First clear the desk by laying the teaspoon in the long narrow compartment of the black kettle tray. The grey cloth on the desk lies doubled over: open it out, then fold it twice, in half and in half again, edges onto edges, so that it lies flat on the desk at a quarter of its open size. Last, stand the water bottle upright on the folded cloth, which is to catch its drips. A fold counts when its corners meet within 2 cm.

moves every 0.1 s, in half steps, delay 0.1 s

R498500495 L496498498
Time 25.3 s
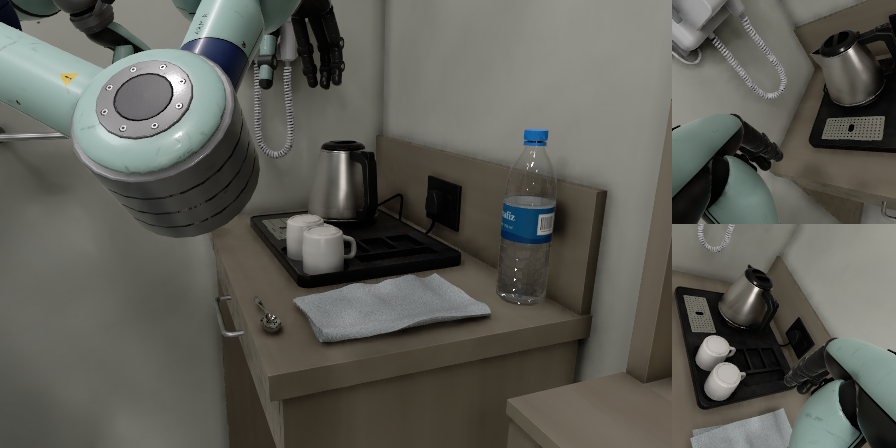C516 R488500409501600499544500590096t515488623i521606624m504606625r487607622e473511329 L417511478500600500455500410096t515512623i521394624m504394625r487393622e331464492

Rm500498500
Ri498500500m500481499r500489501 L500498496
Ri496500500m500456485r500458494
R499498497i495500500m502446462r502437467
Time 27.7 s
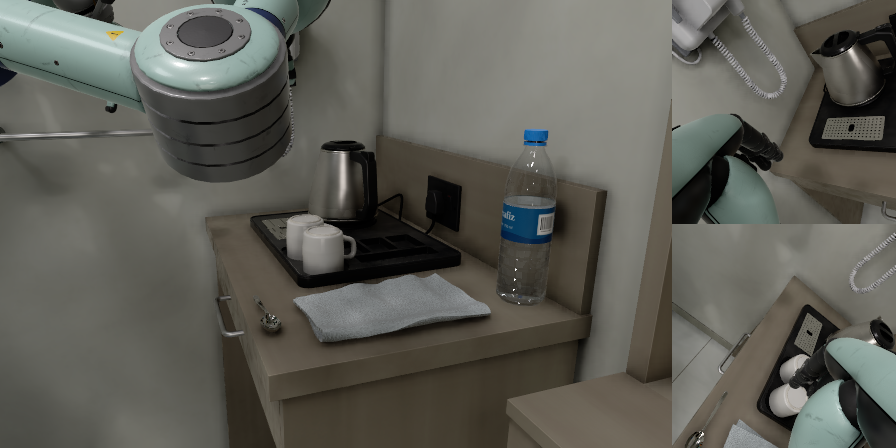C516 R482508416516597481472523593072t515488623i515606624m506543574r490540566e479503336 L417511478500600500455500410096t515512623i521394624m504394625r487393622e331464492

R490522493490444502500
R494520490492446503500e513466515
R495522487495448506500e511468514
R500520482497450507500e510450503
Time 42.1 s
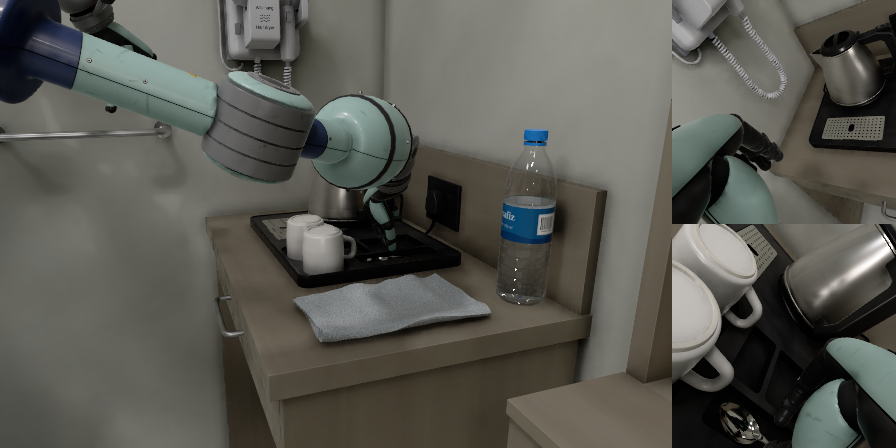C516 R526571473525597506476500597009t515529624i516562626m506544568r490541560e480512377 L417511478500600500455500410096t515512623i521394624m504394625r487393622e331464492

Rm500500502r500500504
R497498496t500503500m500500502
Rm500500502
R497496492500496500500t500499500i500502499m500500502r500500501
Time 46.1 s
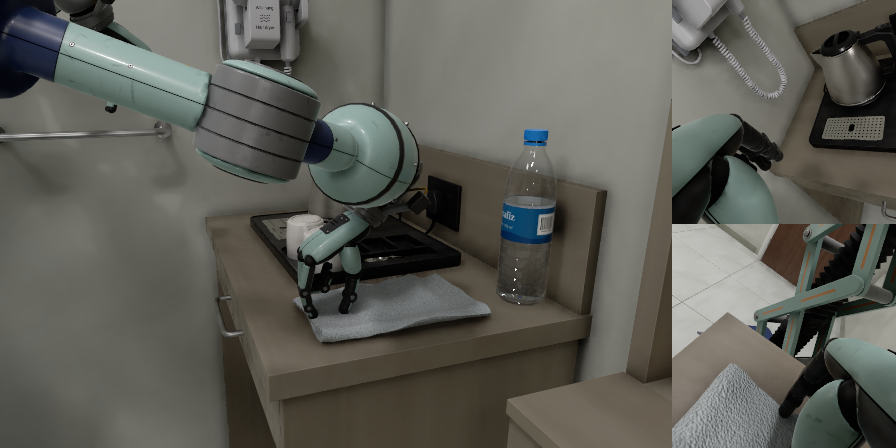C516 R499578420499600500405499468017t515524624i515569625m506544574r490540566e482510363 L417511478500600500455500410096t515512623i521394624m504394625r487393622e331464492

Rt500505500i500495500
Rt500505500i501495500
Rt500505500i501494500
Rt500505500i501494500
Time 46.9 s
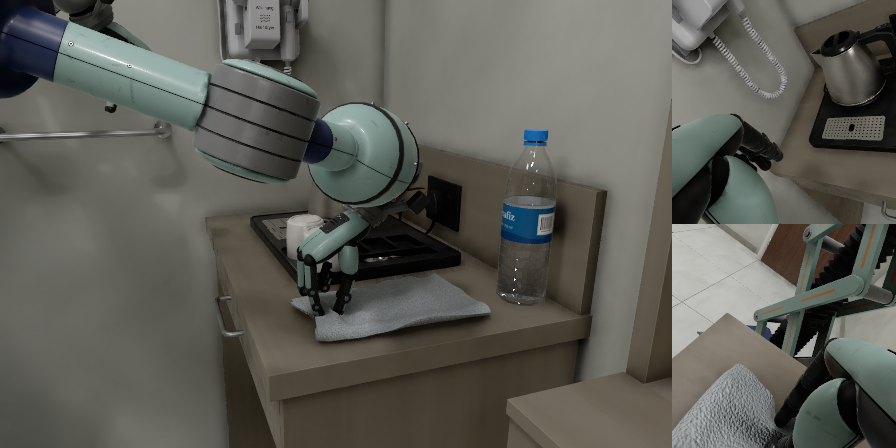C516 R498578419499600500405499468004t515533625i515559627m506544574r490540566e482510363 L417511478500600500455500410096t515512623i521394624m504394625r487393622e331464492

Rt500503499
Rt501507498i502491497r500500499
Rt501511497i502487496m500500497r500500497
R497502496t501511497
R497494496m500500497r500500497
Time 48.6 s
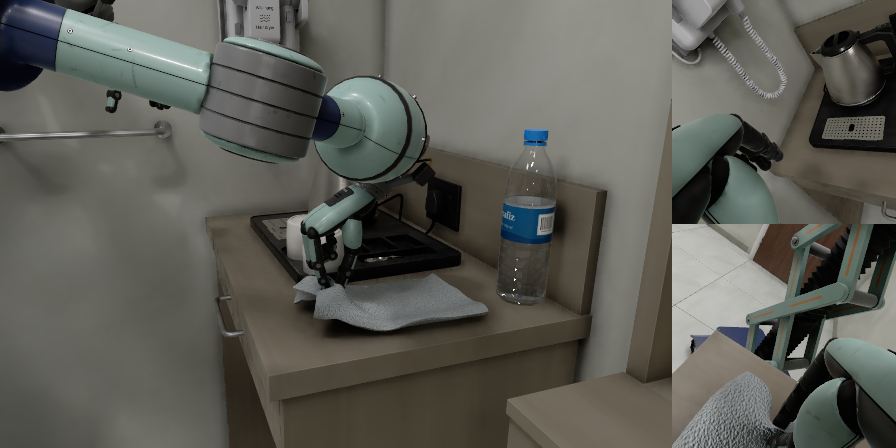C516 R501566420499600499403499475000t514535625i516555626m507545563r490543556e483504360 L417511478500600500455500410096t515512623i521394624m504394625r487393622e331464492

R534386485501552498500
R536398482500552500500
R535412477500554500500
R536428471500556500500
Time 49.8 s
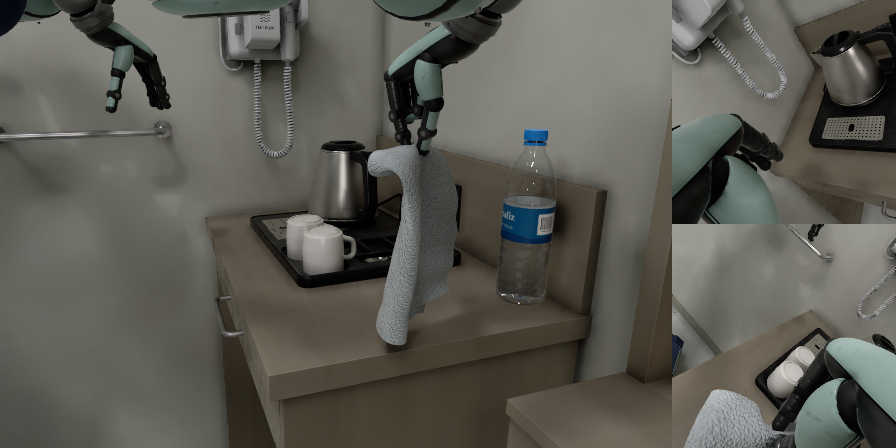C516 R525518403500600500442500582000t510535624i516554626m507545563r490543555e480478331 L417511478500600500455500410096t515512623i521394624m504394625r487393622e331464492

R539524439501554498500e487482472
R533538449501550498500
R524550474501540498500
R507566512500524500500
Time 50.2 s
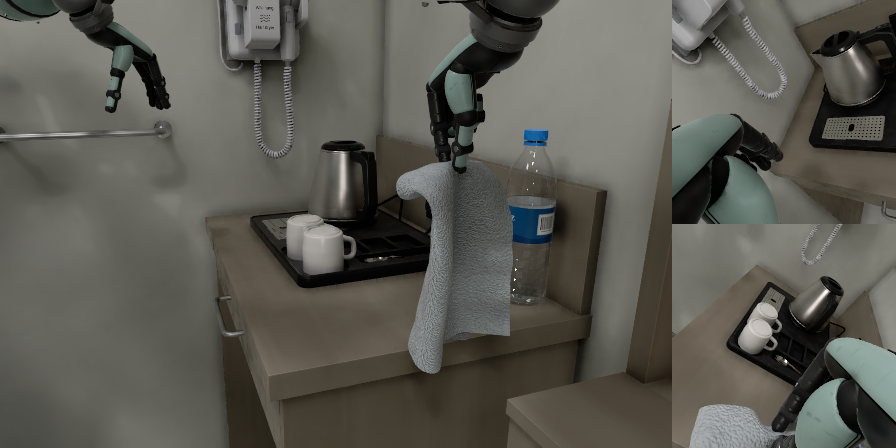C516 R533522391500600500479500598000t510536624i517553626m507545562r490543555e475470320 L417511478500600500455500410096t515512623i521394624m504394625r487393622e331464492

R493578546500510500500
R485584564
R483582567499502497500
R481574571501502498500
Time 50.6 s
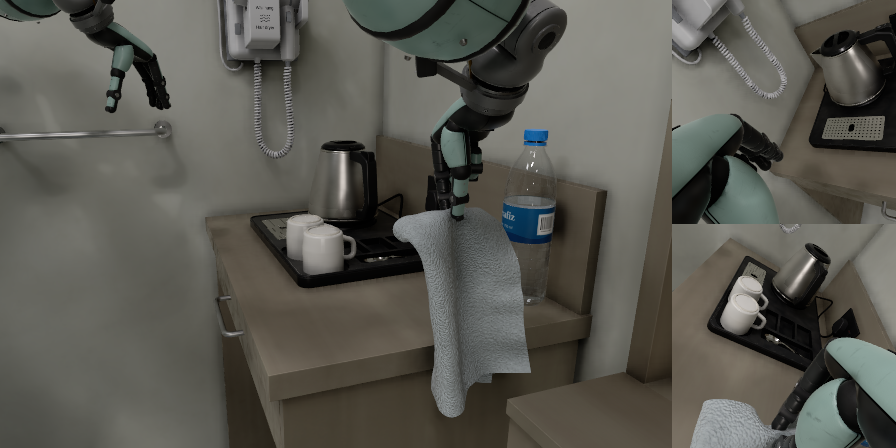C516 R534538399499600500490500600000t509536624i517553626m507545562r490543555e477474324 L417511478500600500455500410096t515512623i521394624m504394625r487393622e331464492

R482564574503502499500
R482552578504502500500
R483544585507500499500
R483536590507500499500
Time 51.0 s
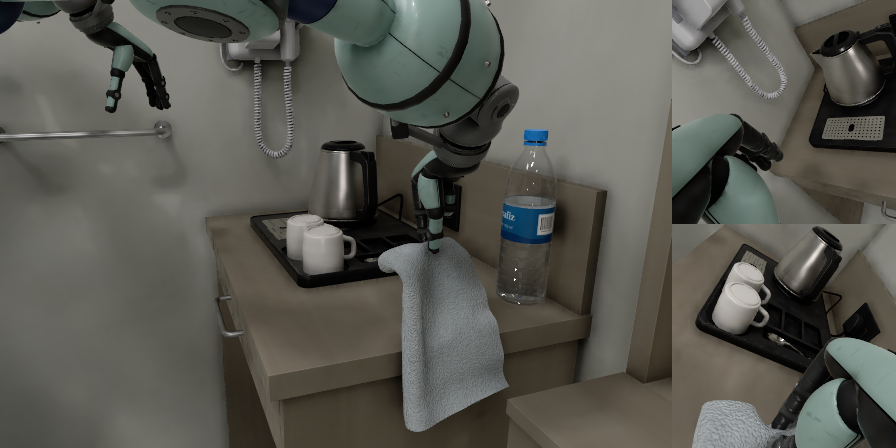C516 R531552415499600501492499600000t509536624i517553626m507545562r490543555e481483333 L417511478500600500455500410096t515512623i521394624m504394625r487393622e331464492

R482532591509500500500
R482530591509500500500
R482530589507500499500
R484530579507500499500
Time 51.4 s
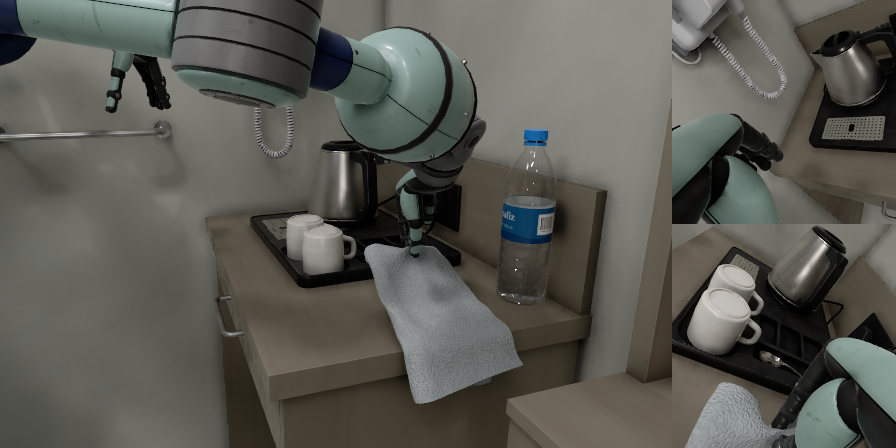C516 R528560436499600507492493599000t509536624i517553626m507545562r490543555e484494345 L417511478500600500455500410096t515512623i521394624m504394625r487393622e331464492

R487534560507500499500
R491540527e496534558
R495546496
R500544482
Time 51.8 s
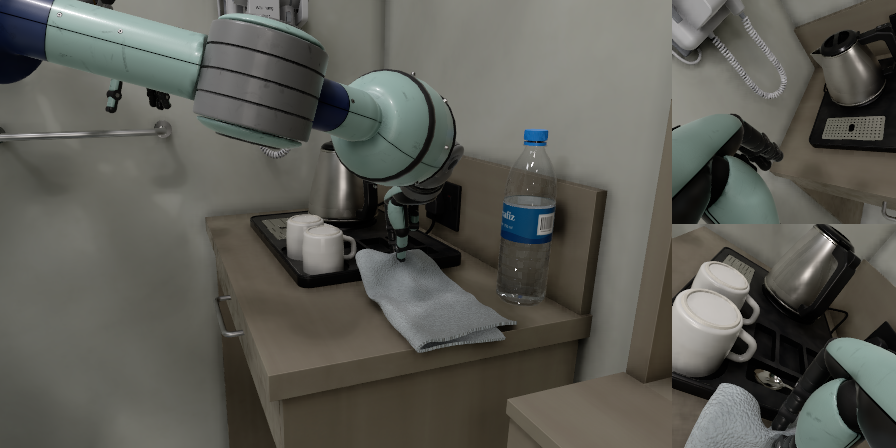C516 R526568449499599510491490599000t509536624i517553626m507545562r490543555e484502355 L417511479500600500455500410096t515512623i521394624m504394625r487393622e331464492

R500542482
R499524488
hold
hold
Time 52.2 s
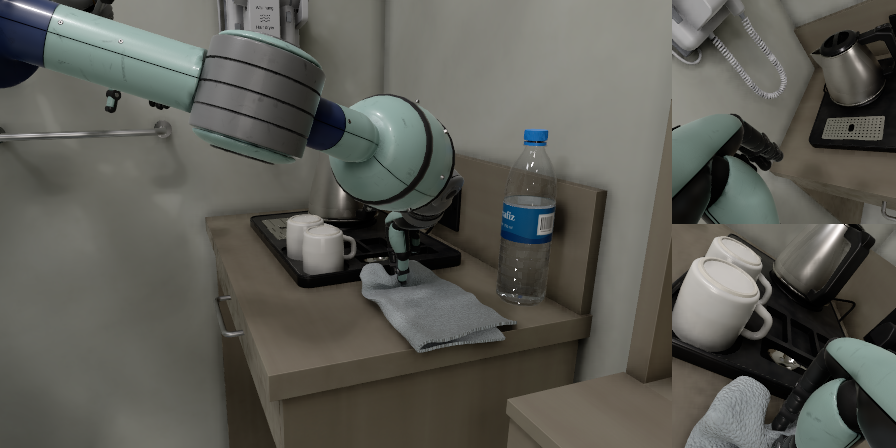C516 R527576447499599511492489599000t510536624i517553626m507545562r490543555e483505356 L417511478500600500455500410096t515512623i521394624m504394625r487393622e331464492

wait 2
Rt506508498i501493497m500500501r500500501
Rt506500499i500502499m500498504r500498505
Rt506491500i499513500m500499506r500498508
Rt505488501i499515500m500499506r500500507
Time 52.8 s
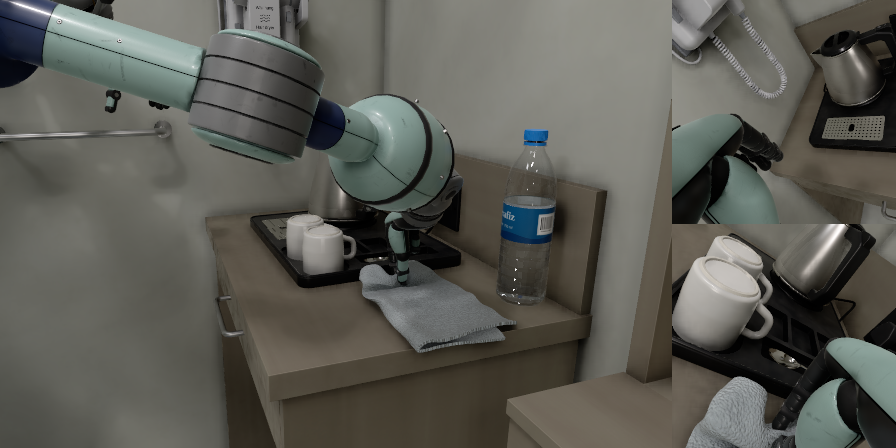C516 R527576447499599511492489599000t510535624i516554625m507545564r490542557e483505356 L417511478500600500455500410096t515512623i521394624m504394625r487393622e331464492

Rt503489501i499514500r500499506
Rt501491501i499507500m500500502
Ri499502500m500500502
Rt499500500i500499500m500500502
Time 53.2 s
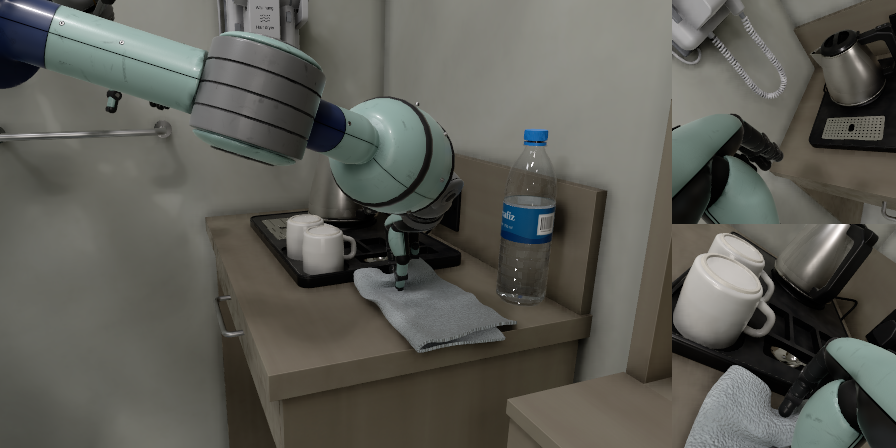C516 R527577447499599510492490599019t516523625i515571625m507544570r490540566e483505356 L417511478500600500455500410096t515512623i521394624m504394625r487393622e331464492

Rm500500502
Rt500502500m500500502
R499486497m500500502
R499464497t500501500
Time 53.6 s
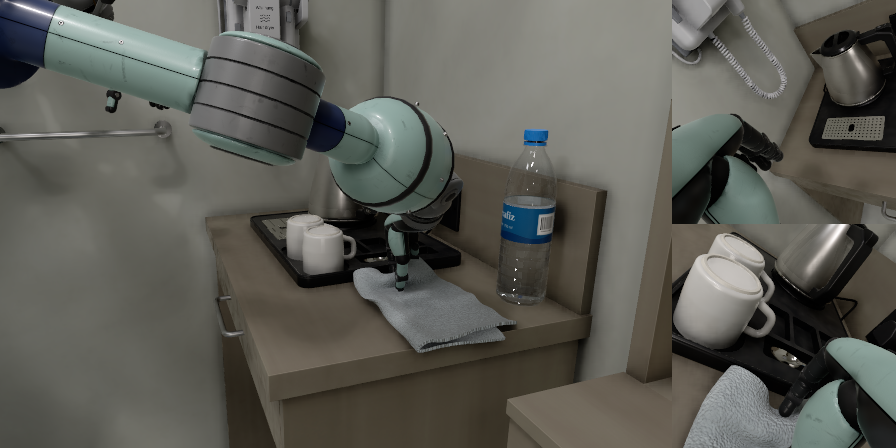C516 R527577447499599510492490599019t515523625i515570625m507543573r490540566e483505356 L417511478500600500455500410096t515512623i521394624m504394625r487393622e331464492

R499450497500502500500
R500450496500504500500
R503460495500514500500
R508472493497530501500
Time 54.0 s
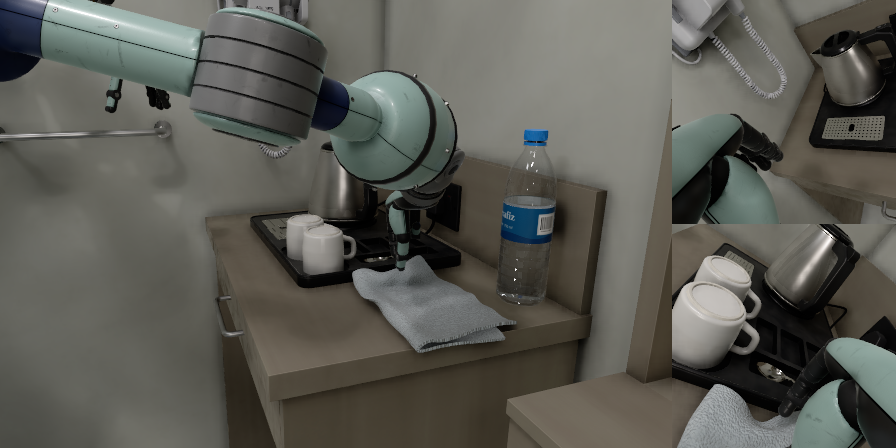C516 R527567447499599510494490599019t515523625i515570625m507543574r490540566e484501353 L417511478500600500455500410096t515512623i521394624m504394625r487393622e331464492

R511480492495542502500
R513484491495546502500
R511488490496548500500
R511490490496548500500
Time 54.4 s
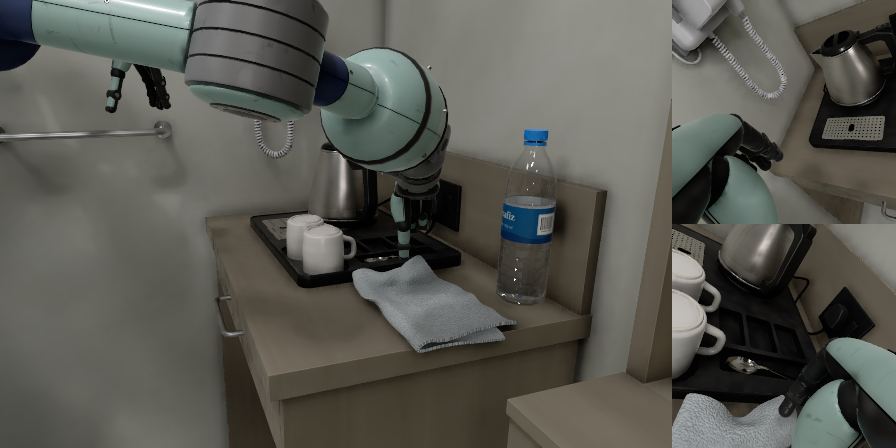C516 R530564445501600506524494597019t515523625i515570625m507543574r490540566e484496349 L417511478500600500455500410096t515512623i521394624m504394625r487393622e331464492

R513490491495548502500
R513490491495548502500
R513490491495548502500
R515488492496548500500
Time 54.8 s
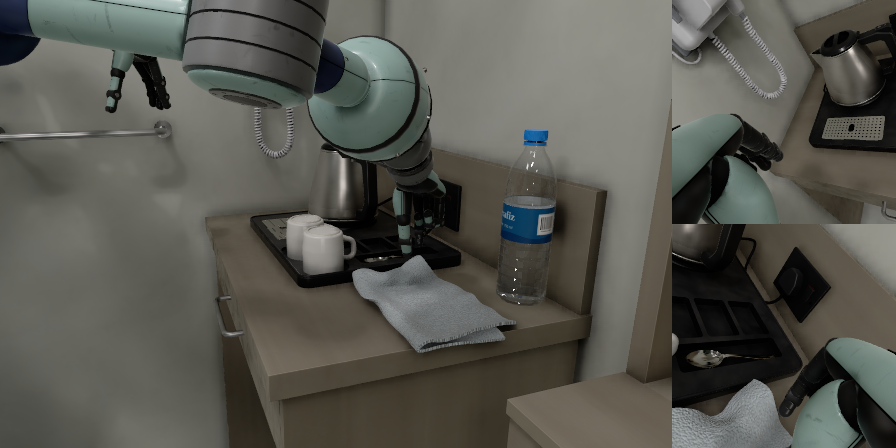C516 R533562443501600502556498583019t515523625i515570625m507543574r490540566e484493347 L417511478500600500455500410096t515512623i521394624m504394625r487393622e331464492

R512490494497538501500
hold
R500498496500504500500
hold
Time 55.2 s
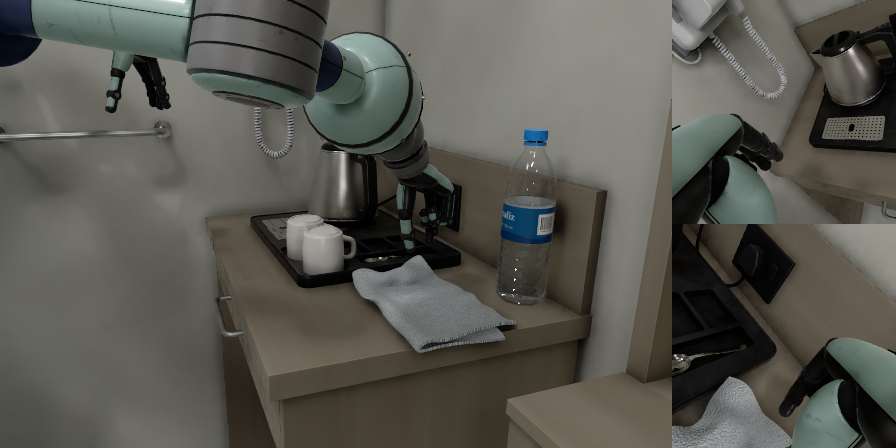C516 R535561442500600500572500569019t515523625i515570625m507543574r490540566e485493349 L417511478500600500455500410096t515512623i521394624m504394625r487393622e331464492

hold
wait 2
R495500497
hold
R497500496
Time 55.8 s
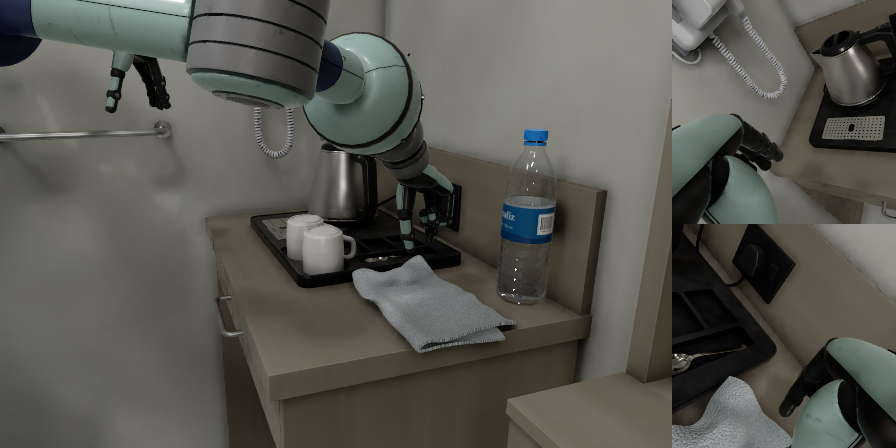C516 R534561442500600500572500569019t515523625i515570625m507543574r490540566e485493348 L417511478500600500455500410096t515512623i521394624m504394625r487393622e331464492

hold
hold
R501516516500514500500e503522553
R506534534499528502500e503536581
R508542544499534502500
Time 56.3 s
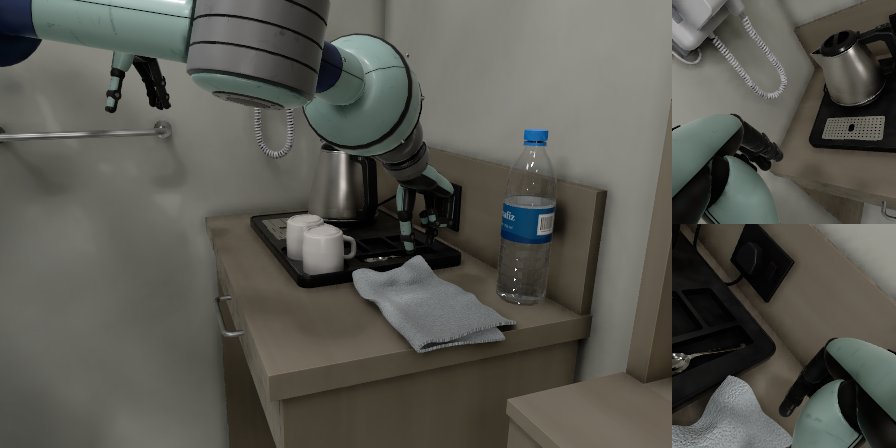C516 R535562443500600500575500566019t515523625i515570625m507543574r490540566e485494350 L417511478500600500455500410096t515512623i521394624m504394625r487393622e331464492

R509542542500534500500
R508540539500530500500
R506536529500526500500
R502530514500516500500
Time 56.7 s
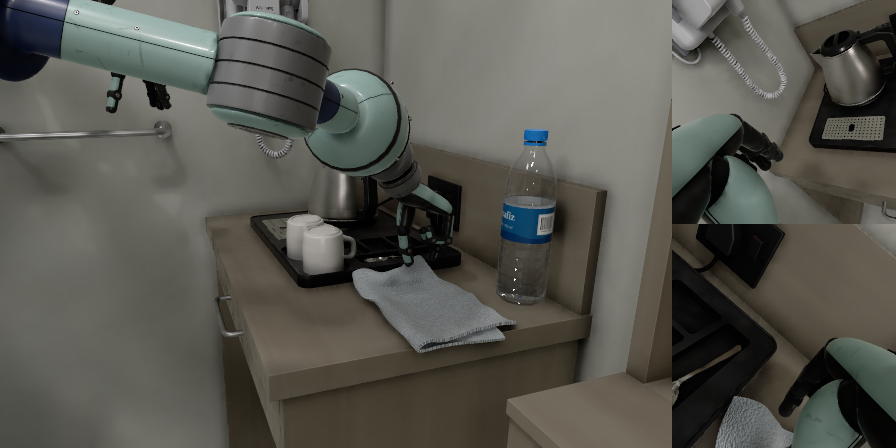C516 R537572453498600499588502547019t515523625i515570625m507543574r490540566e484501364 L417511479500600500456500410096t515512623i521394624m504394625r487393622e331464492

R498522504
R499512497
hold
hold
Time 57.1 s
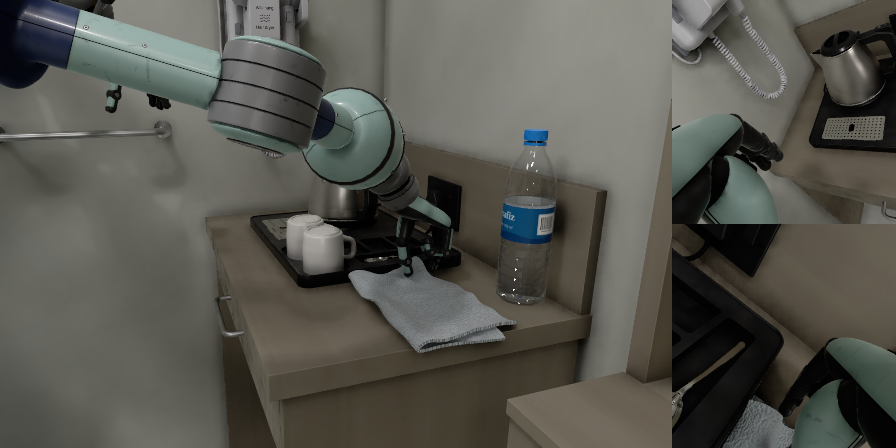C516 R538577455498600499592502540019t515523625i515570625m507543574r490540566e483505369 L417511478500600500455500410096t515512623i521394624m504394625r487393622e331464492

hold
hold
hold
R499496497
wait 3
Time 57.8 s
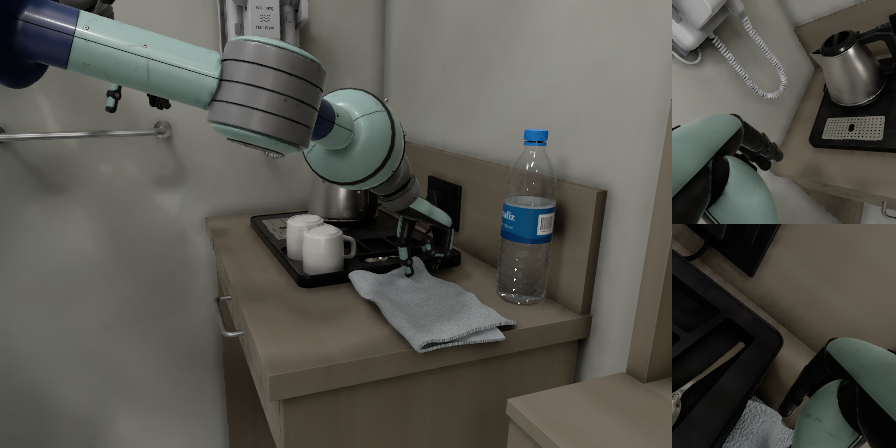C516 R538577455498600499591502540019t515523625i515570625m507543574r490540566e483505369 L417511478500600500455500410096t515512623i521394624m504394625r487393622e331464492

Rt500504500i500496500
Rt500506500i500495500
Ri500495500
Rt500505500i500495500
Rt500505500i500495500
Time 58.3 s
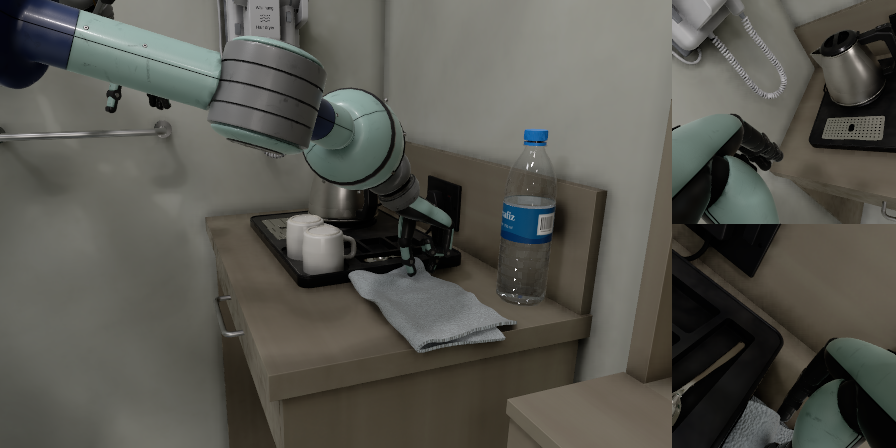C516 R538577455498600499591502540011t515529625i515565626m507543574r490540566e483505369 L417511478500600500455500410096t515512623i521394624m504394625r487393622e331464492

Rt500505500i500494500
Rt500505500i501494500
Rt500505500i501494500
Rt500505500i501494500
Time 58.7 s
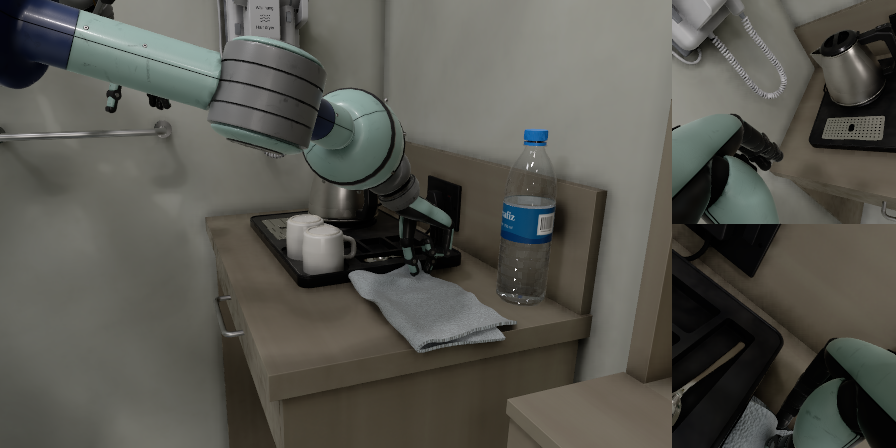C516 R538577455498600499591502540001t515535625i516558626m507543574r490540566e483505369 L417511478500600500455500410096t515512623i521394624m504394625r487393622e331464492

Rt500505500i501494500
Rt500506500i501494499
Rt500507499i501493498
Rt500506499
